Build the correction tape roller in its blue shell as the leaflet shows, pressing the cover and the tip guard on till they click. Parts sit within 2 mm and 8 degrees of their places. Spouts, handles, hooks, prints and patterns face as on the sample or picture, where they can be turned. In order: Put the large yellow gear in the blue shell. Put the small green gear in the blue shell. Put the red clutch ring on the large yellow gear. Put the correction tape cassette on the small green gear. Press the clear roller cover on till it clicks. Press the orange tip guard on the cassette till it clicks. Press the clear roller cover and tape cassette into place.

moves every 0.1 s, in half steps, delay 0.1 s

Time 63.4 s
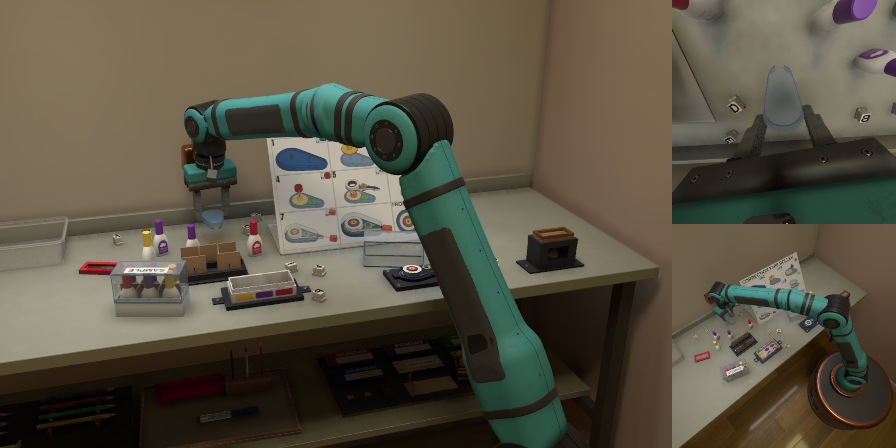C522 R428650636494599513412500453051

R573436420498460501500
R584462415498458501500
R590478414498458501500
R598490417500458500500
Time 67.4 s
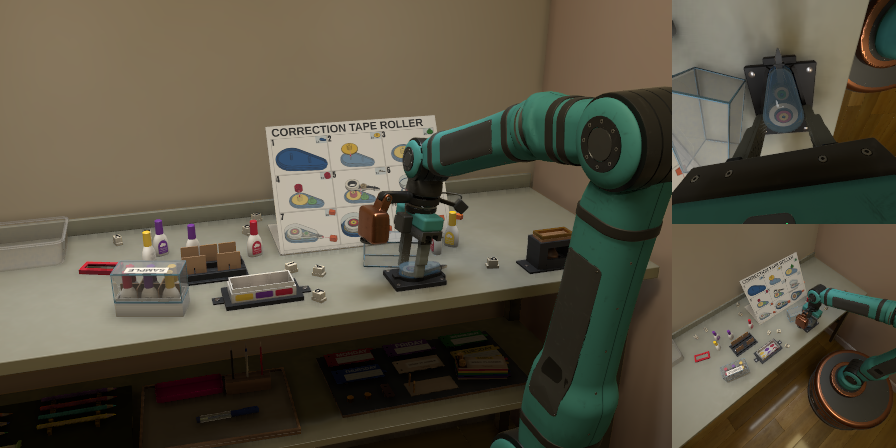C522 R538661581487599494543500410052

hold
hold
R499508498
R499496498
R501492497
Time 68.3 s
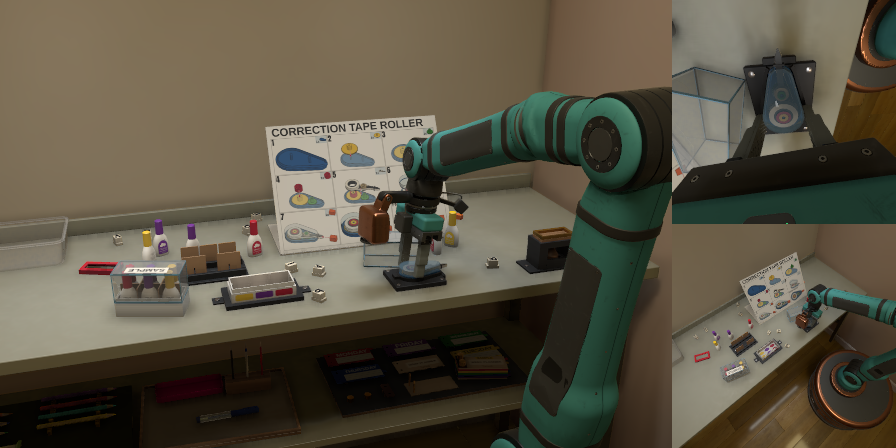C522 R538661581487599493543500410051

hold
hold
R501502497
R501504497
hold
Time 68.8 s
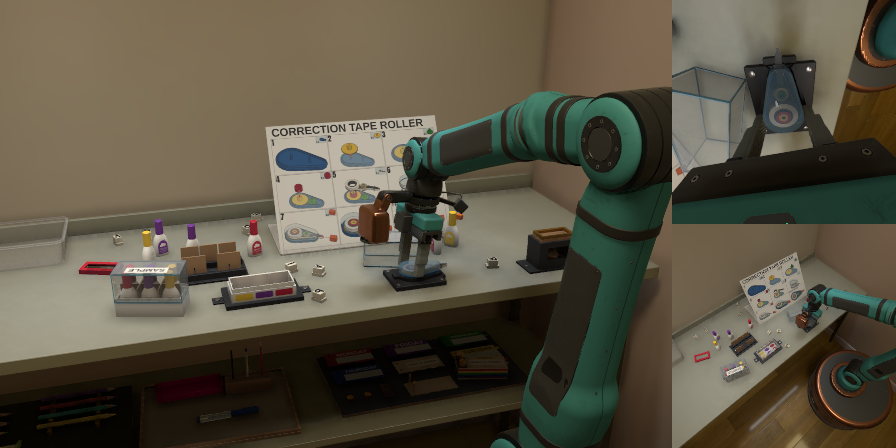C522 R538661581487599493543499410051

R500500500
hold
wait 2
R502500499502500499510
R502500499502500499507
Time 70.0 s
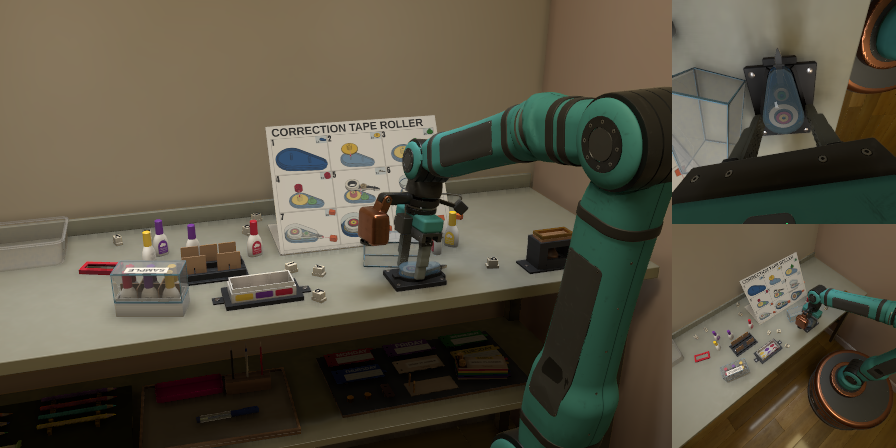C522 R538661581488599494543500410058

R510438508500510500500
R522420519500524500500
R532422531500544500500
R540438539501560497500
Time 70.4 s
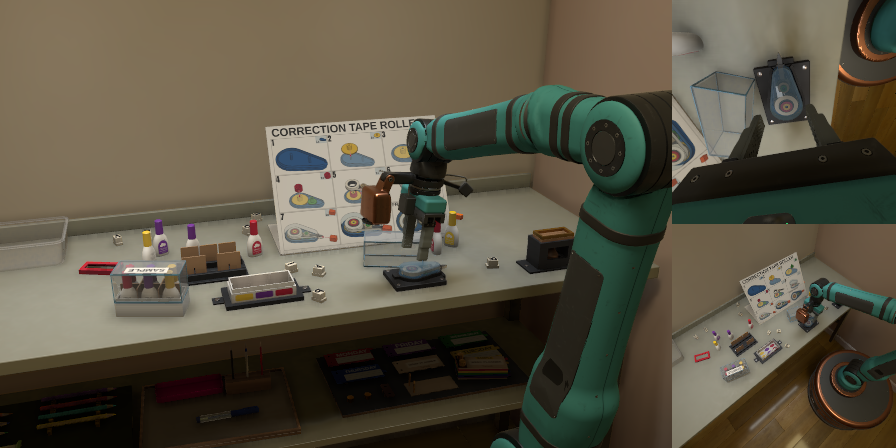C522 R540650583487599495533500406058

R547456544501570497500
R548466546501574497507
R550476545501574497500
R549480548500574496500
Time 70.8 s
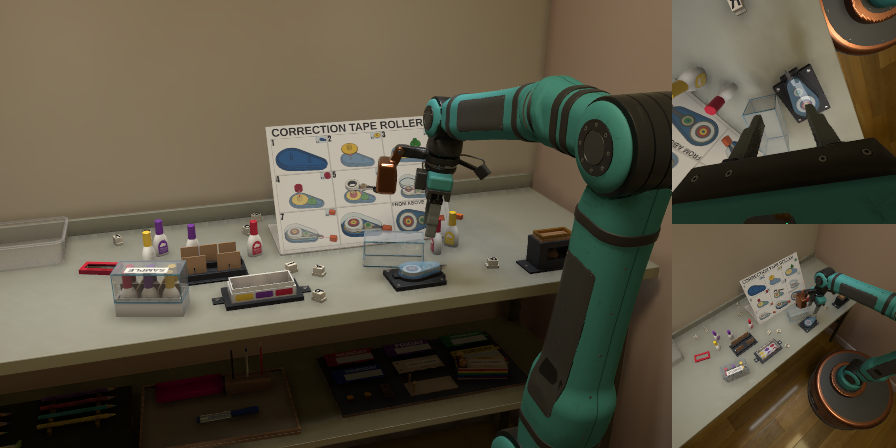C522 R549641592488599501488500401058

R551486549498572496500
R550488552499572498500
R552492551501572497500
R552496551501572497500
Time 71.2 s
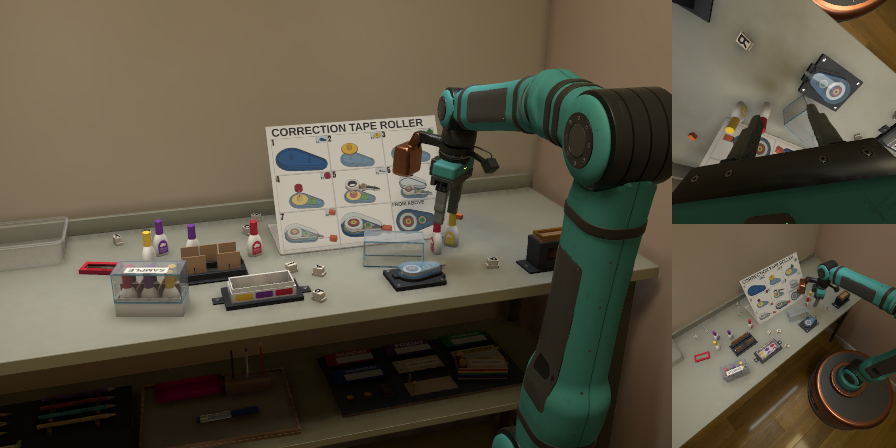C522 R558639602491599505443499418065

R550498552498572496500
R550500552498574496500
R548504551498574496500
R548504551499572498500
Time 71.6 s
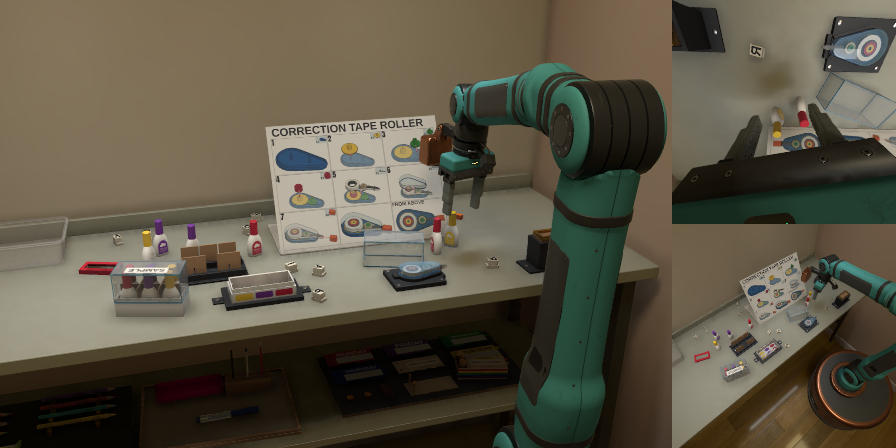C522 R568639612496600507411499454065

R548506551499572498500
R546508552499572498500
R544510552499572498500
R544512552497572499500
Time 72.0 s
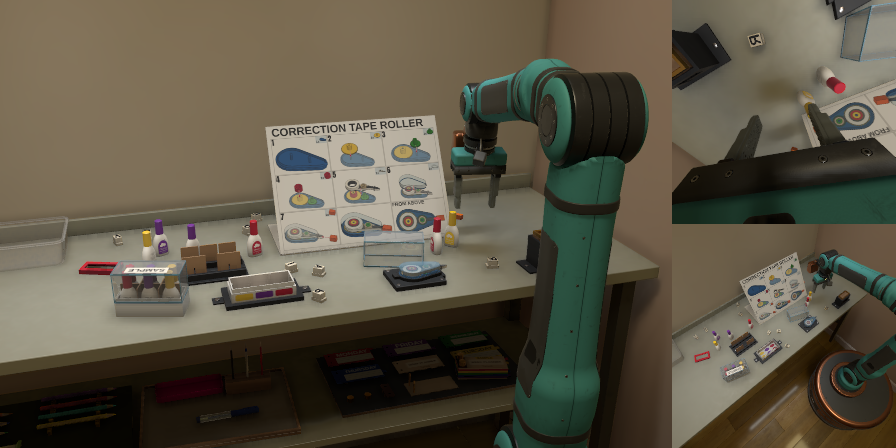C522 R577641622500600507400500500065

R542514553497574499500
R540514554498574501500
R538516553500572500500
R536518554498572501500
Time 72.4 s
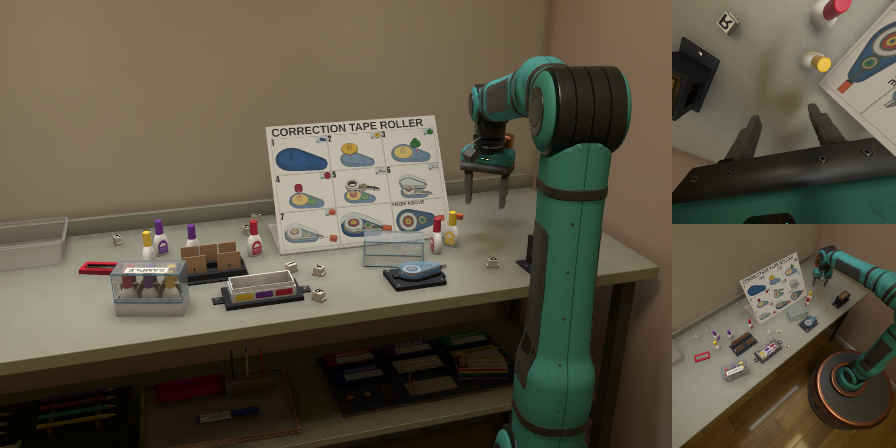C522 R585644632502600505412500547065

R534518555498572501500
R530520556498574501500
R526520556500574500500
R521522559500572500500
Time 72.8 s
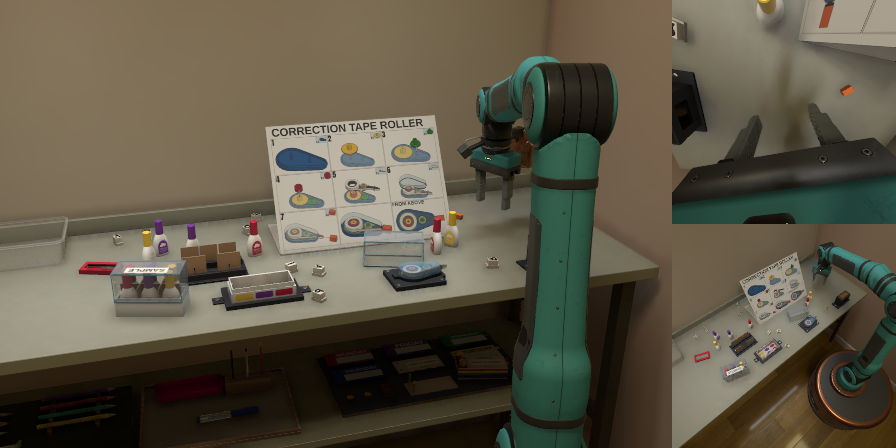C522 R591648643503600502444500583065

R515522561498572501500
R509522562499572503500
R498520563501574502500
R486516561501574502500
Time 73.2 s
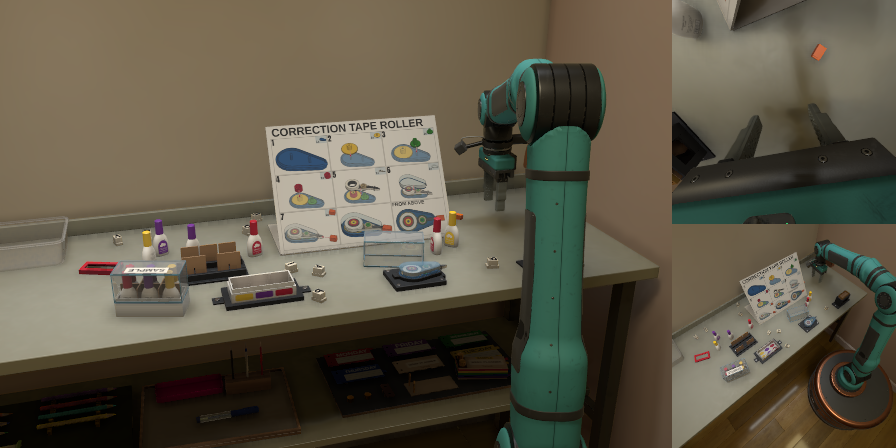C522 R594653655502600500489500599065

R471512557501572502500
R456508553501570502500
R436502547501564502500
R425502539501552502500
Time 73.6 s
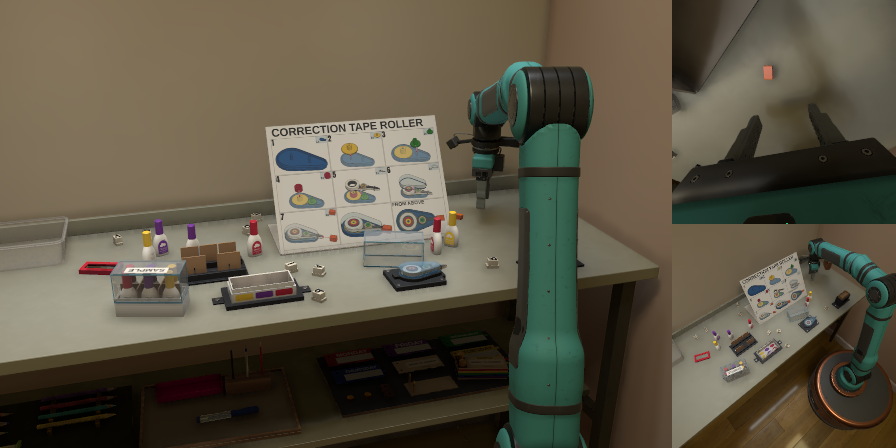C522 R588655667501600499535500594065

R443512524501532502500
R469522510
R492518502
hold
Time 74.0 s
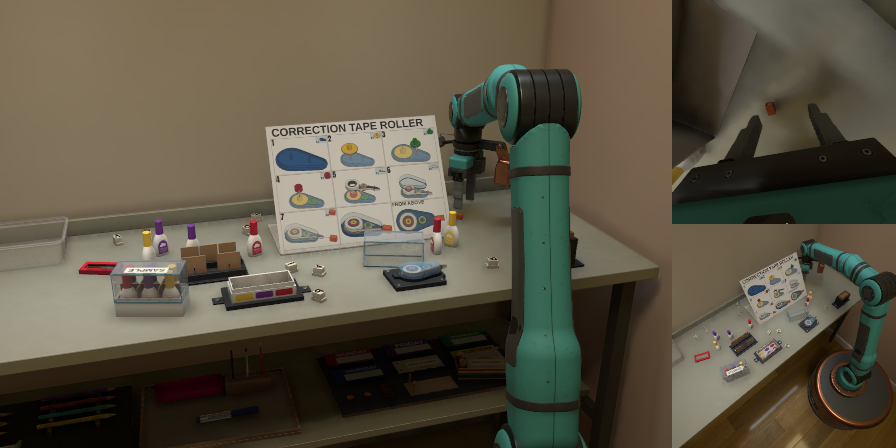C522 R579658671500600499553500585065

hold
hold
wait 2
R501510497
R503522497500502500500
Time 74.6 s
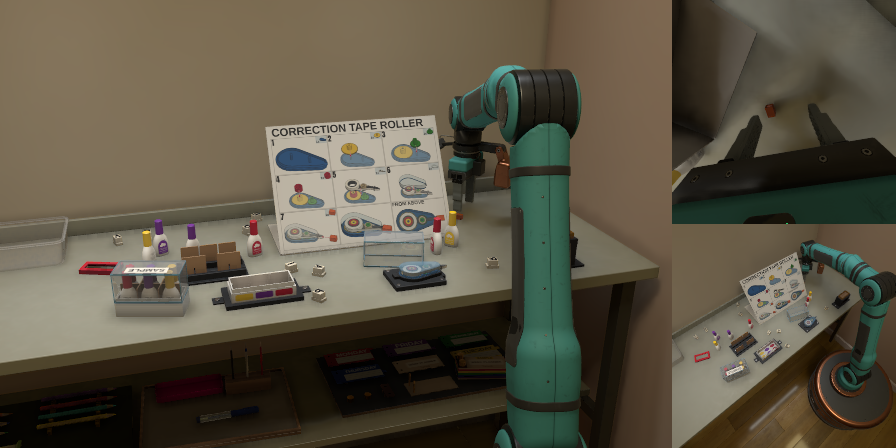C522 R579659671500600500552500585065

R503532497
R501530497
R499518498
R499506498
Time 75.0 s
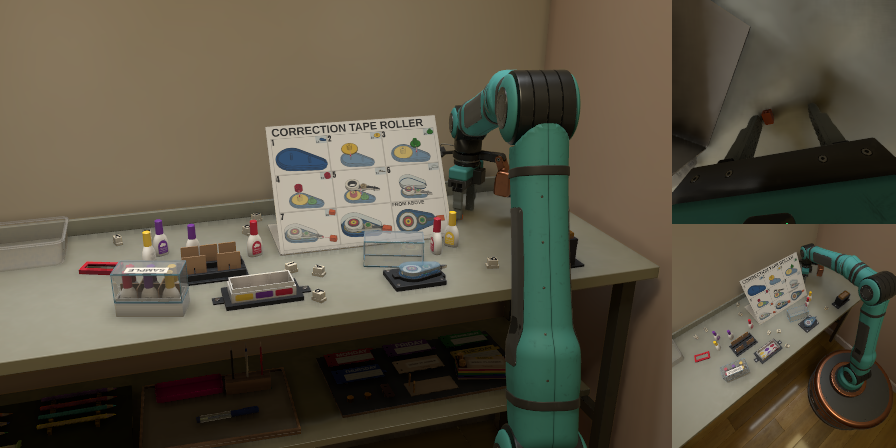C522 R579665671500600499553501585065

hold
R500496496502500499460
R501496497502500499460
R499496498500500500460
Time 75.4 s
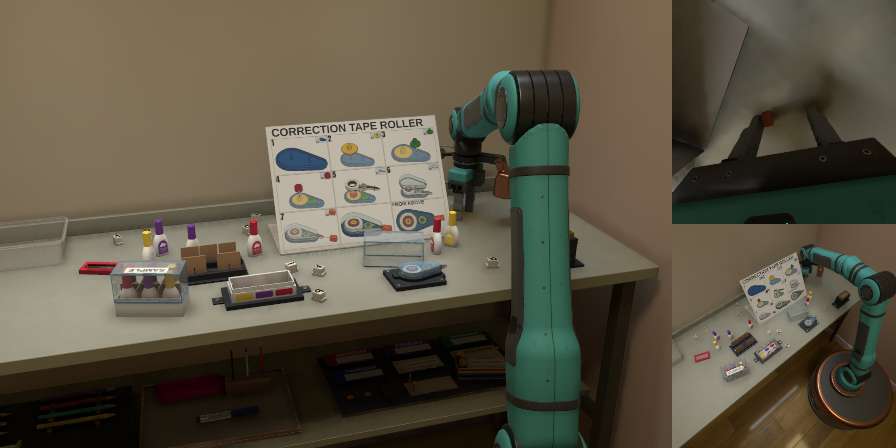C522 R579666671500600500553500585049

R499498498500500500462
hold
hold
hold
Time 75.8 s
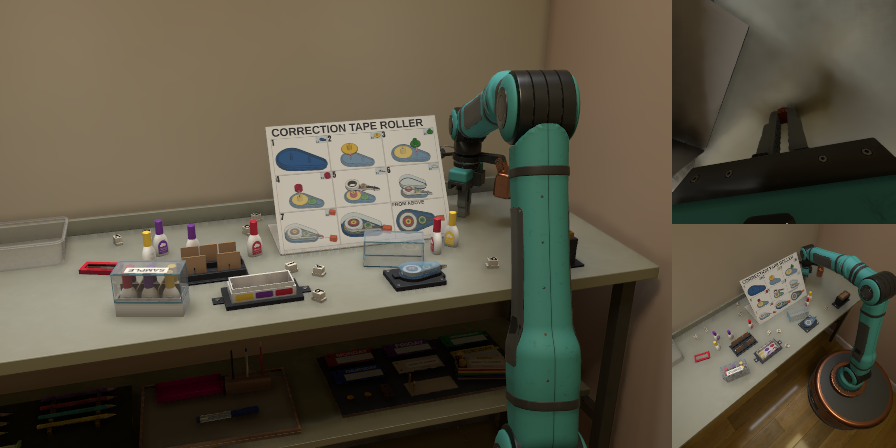C522 R579666671500600500553500585011

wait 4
R501486497
R506472495
R530462479
R554462460
R562468429
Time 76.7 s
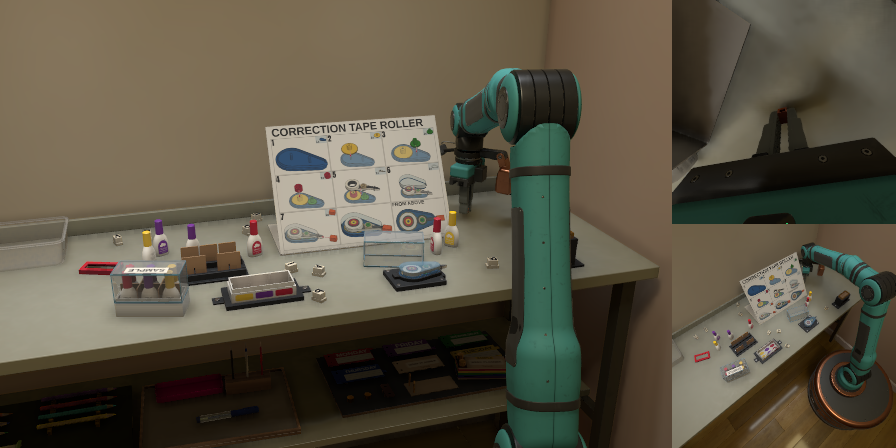C522 R581662670500600500553500585011

R554476407
R532484388500496500500
R514486381500492500500
R493488380499478498500
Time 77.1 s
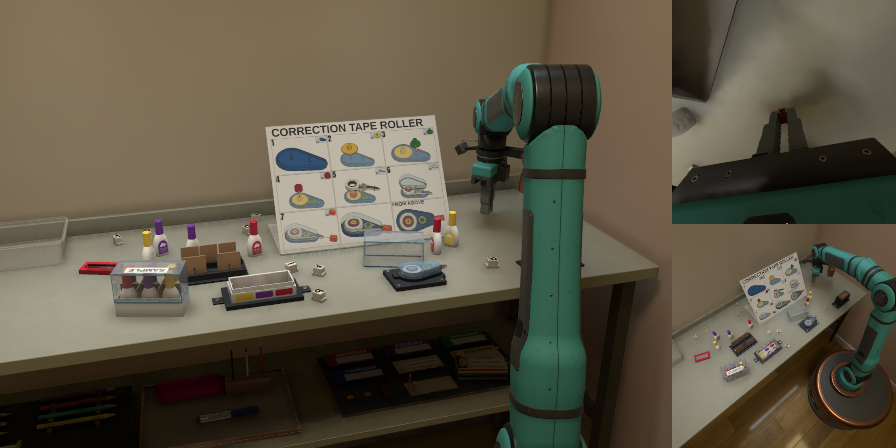C522 R591658655500600500553500585011

R480486381499466498500
R470488382497458499500
R462488383498456501500
R454488387500456500500
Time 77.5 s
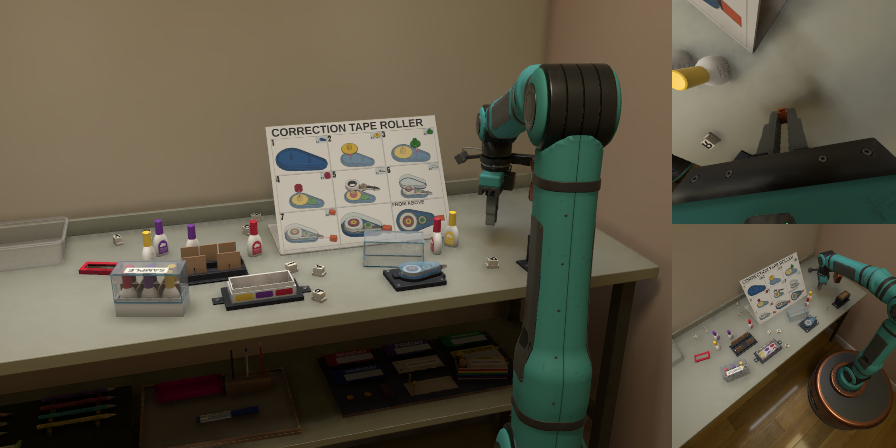C522 R588656632500600500536500593011

R449488389500456500500
R443490392500456500500
R439492396498456501500
R435496398498456501500
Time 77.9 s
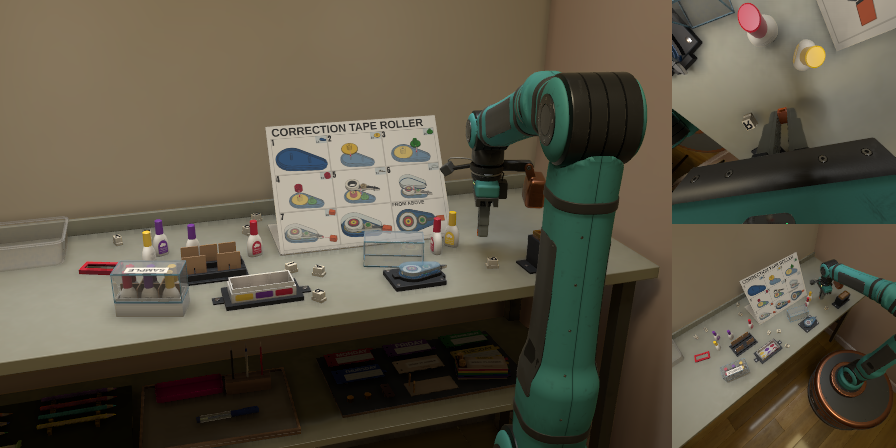C522 R579654611501600500507500600011

R432502401499458503500
R435516411501464502500
R443528429501472502500
R463536458498482501500
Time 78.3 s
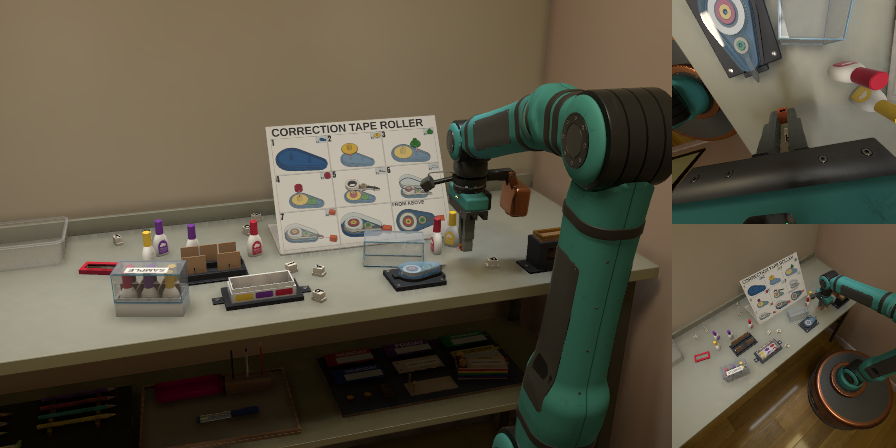C522 R566655593500600500480500598011

R483532482
R496522495
hold
hold
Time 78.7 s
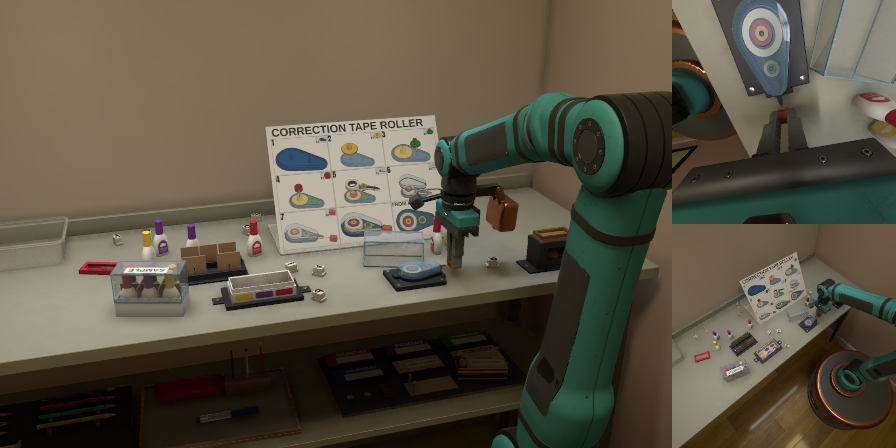C522 R561661588500600500472501596011

hold
R495498498
R489500496
R485500496
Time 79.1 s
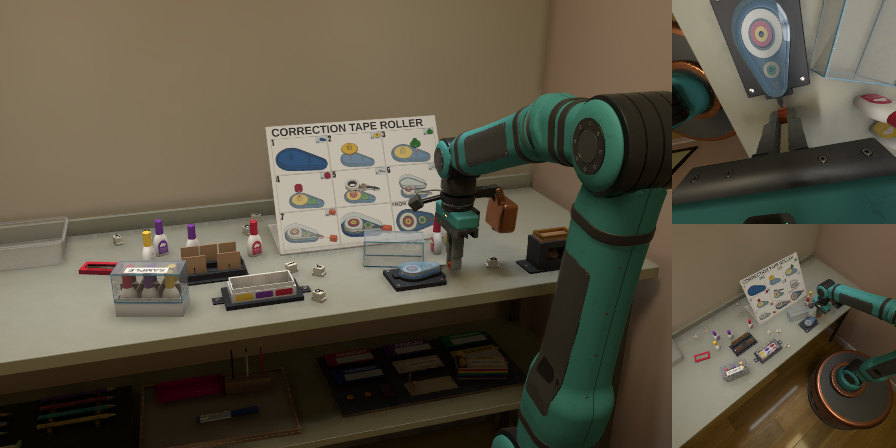C522 R560662588500600500472500596011

R482498495
R481498493
R481498493
R481498491
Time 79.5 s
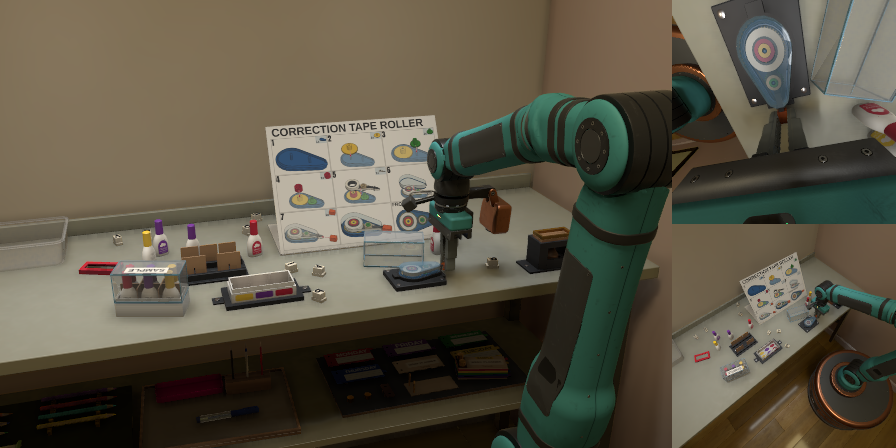C522 R557662587500600500472500596011

R481498491
R483498492
hold
hold
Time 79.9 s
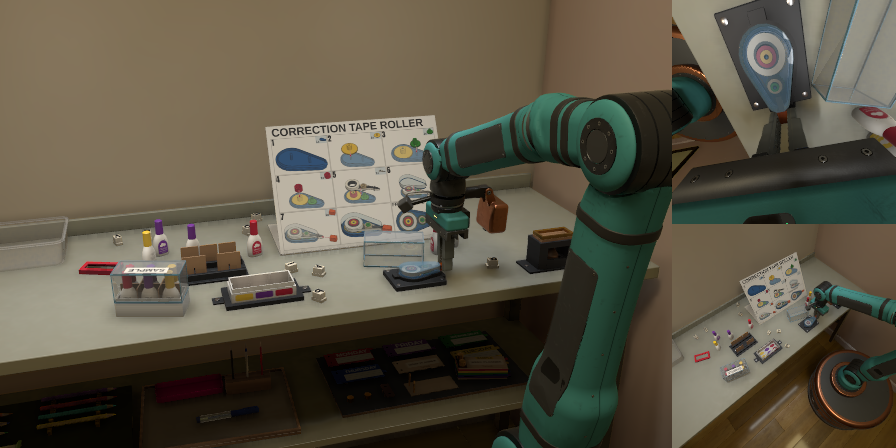C522 R556661586502600500472500596011

R497500497
R507500501
R520500504
R527500505
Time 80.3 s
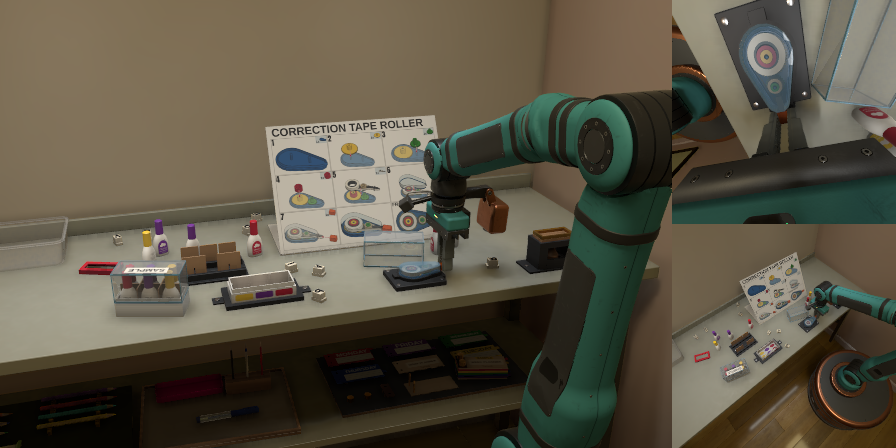C522 R556662587501600500472500596011

R521498503
hold
hold
R502498499
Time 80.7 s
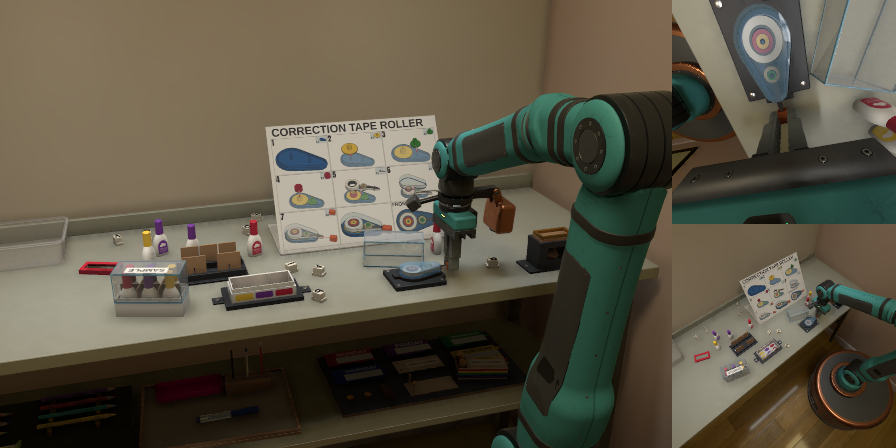C522 R560662587500600500472500596011

hold
hold
hold
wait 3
R496498495
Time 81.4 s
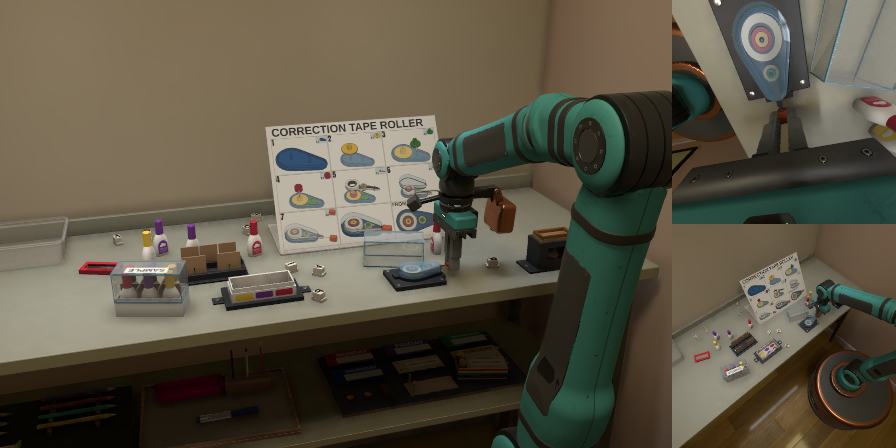C522 R560662588500600500472500596011

R490500493
R484500494
R481498493
R481498493
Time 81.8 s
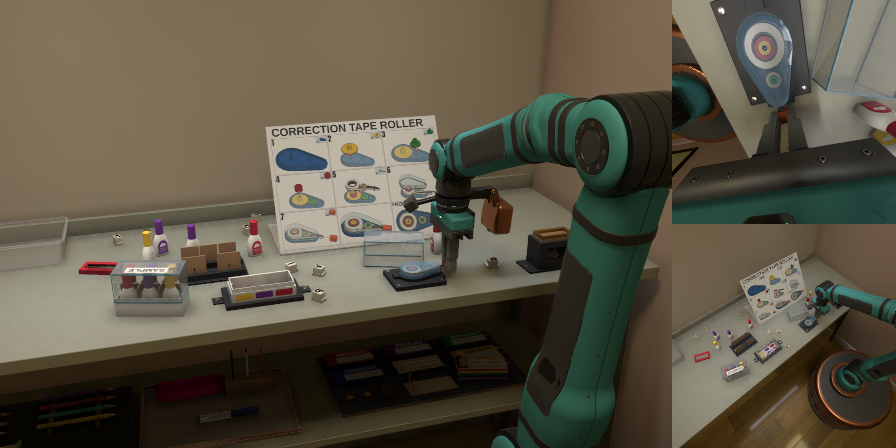C522 R558662587500600500472500596011

R483498492
R481498493
R476500491
R476500491
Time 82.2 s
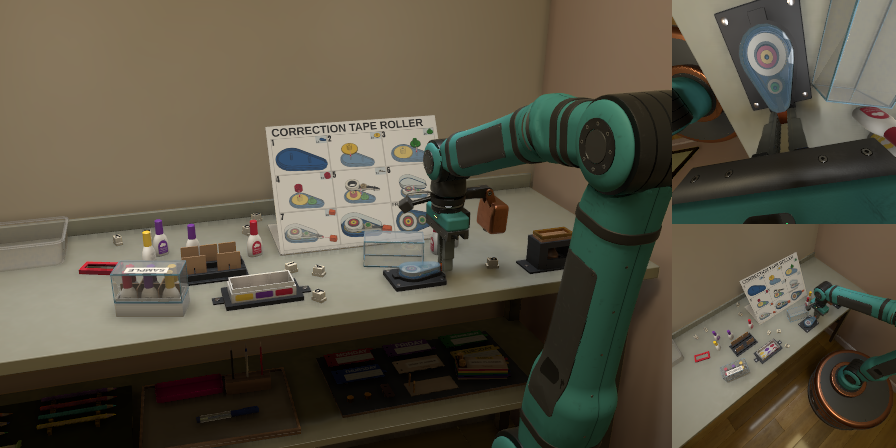C522 R556662586502600500472500596011

hold
hold
hold
R497500499
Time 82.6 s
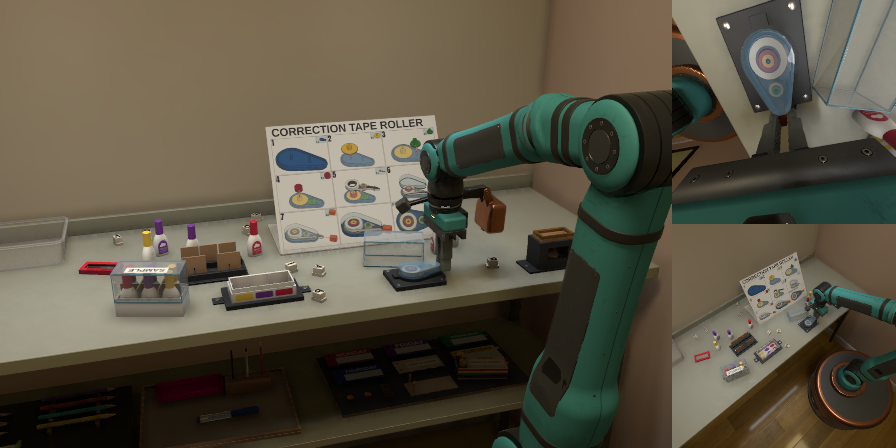C522 R555661586503600500472500596011

R510502502
R512502503
hold
hold
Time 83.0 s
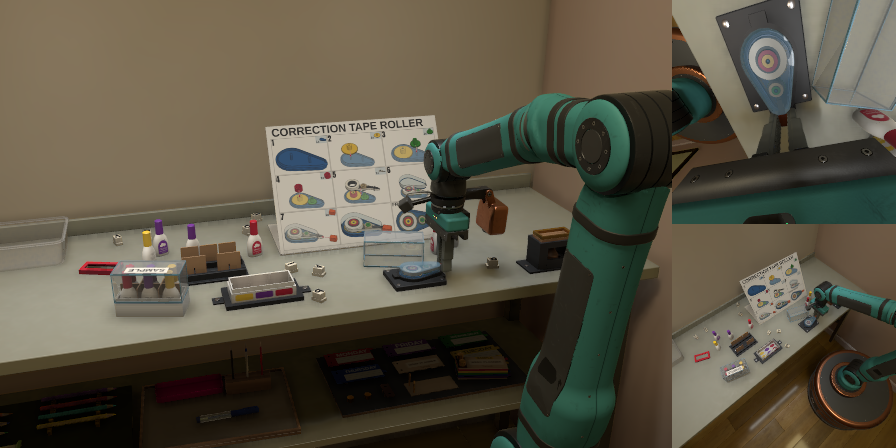C522 R556662586500600499472500596011

hold
hold
R499498498
R497498497
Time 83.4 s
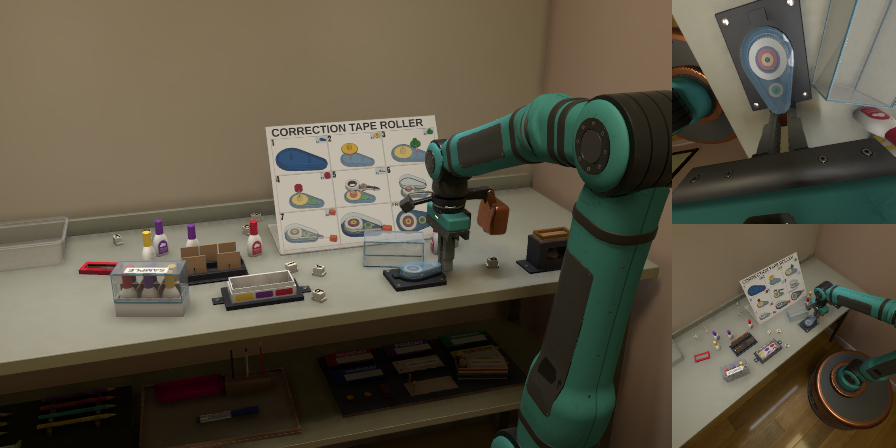C522 R556662586500600499472500596011

hold
hold
hold
R499498498500500500510
R499498498500500500508
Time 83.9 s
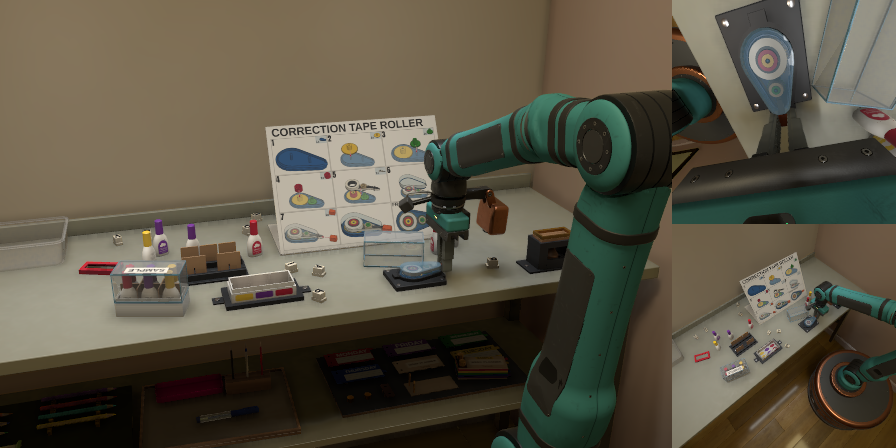C522 R556662586500600500472500596011

hold
hold
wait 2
R501486497
R501472497
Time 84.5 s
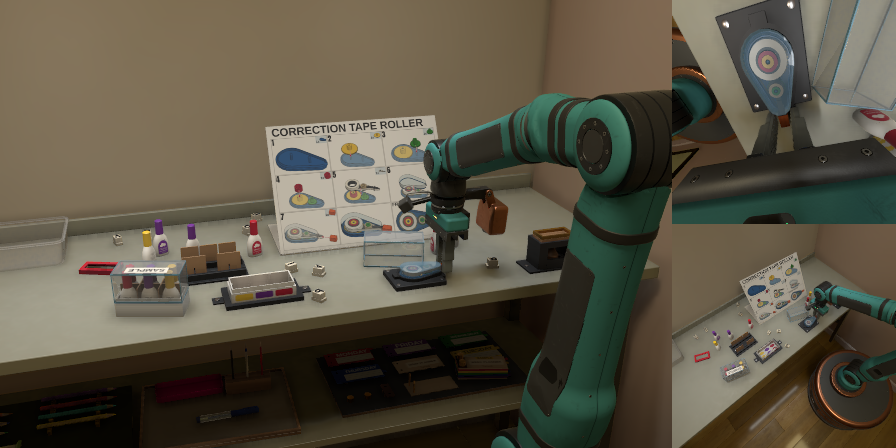C522 R556662586500600499472501596019

R502446499
R502426499
R502412499
R501412497
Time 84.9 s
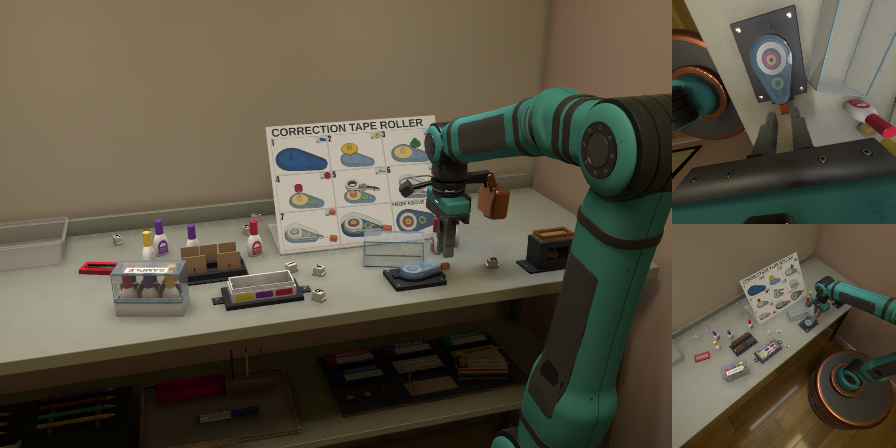C522 R556651586500600500472500596019

R499432498
R499454498
R500478500
hold
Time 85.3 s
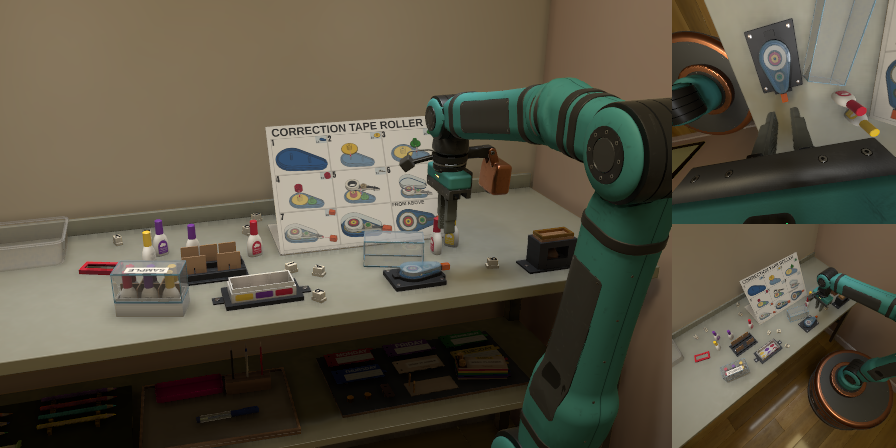C522 R556640586500600500472500596019

hold
R501498497
hold
hold
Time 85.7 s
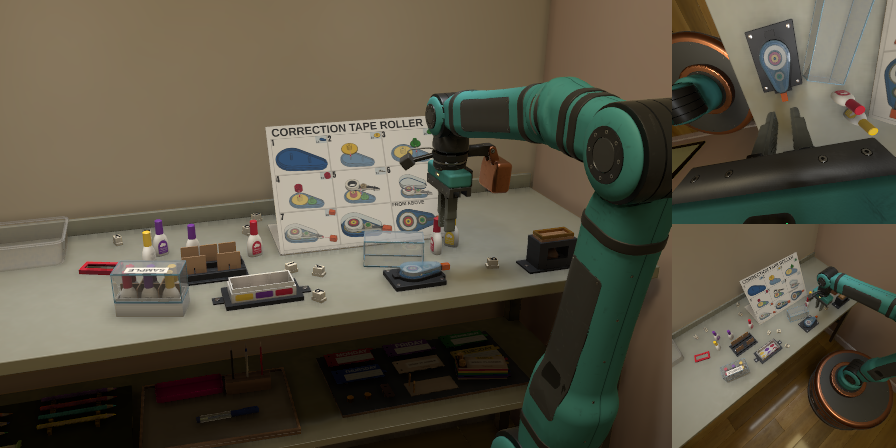C522 R556639586500600500472501596019

hold
hold
hold
hold
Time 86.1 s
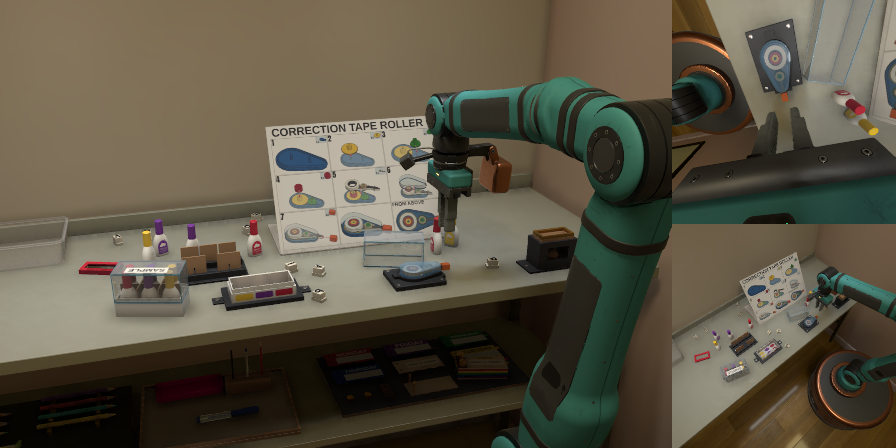C522 R556639586500600500472501596019

done
